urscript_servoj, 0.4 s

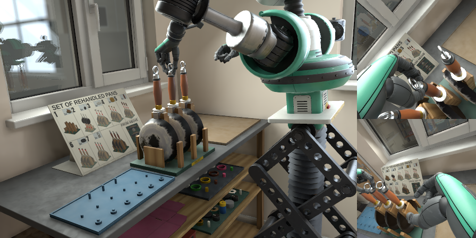R joints 76 105 -71 137 131 -25 31, 389 -182 383, 1 88 -47, 100 -2 0, 21, tips 14 22 125, 15 72 126, 6 43 74, -10 40 66, -22 39 59. L joints 135 50 -116 120 86 -59 55, 469 101 360, 0 -1 -100, -95 30 0, 14, tips 15 -31 124, 23 -60 126, 6 -59 125, -10 -43 56, -22 -42 51. Torso joints 289. Base. Camera -275 1145 490, 55 -80 -25, -83 -56 -6
servoj([1.3308, 1.8346, -1.2358, 2.3888, 2.2929, -0.4388, 0.5476]) # right
rq_move(199) # right
set_thumb([0.014, 0.022, 0.125]) # right
set_index([0.015, 0.072, 0.126]) # right
set_middle([0.006, 0.043, 0.074]) # right
set_ring([-0.010, 0.040, 0.066]) # right
set_little([-0.022, 0.039, 0.059]) # right
servoj([2.3616, 0.8707, -2.0198, 2.0887, 1.4974, -1.0317, 0.9642]) # left
rq_move(219) # left
set_thumb([0.015, -0.031, 0.124]) # left
set_index([0.023, -0.060, 0.126]) # left
set_middle([0.006, -0.059, 0.125]) # left
set_ring([-0.010, -0.043, 0.056]) # left
set_little([-0.022, -0.042, 0.051]) # left
set_torso([0.289])
set_base([0.000, 0.000, 0.0000])

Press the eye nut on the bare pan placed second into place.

set_little([-0.021, 0.040, 0.059]) # right
servoj([2.3605, 0.8702, -2.0198, 2.0868, 1.4970, -1.0317, 0.9636]) # left
rq_move(200) # left
set_thumb([0.015, -0.027, 0.124]) # left
set_index([0.023, -0.063, 0.126]) # left
set_middle([0.006, -0.062, 0.125]) # left
set_ring([-0.011, -0.043, 0.056]) # left
set_base([0.000, 0.000, -0.0004])
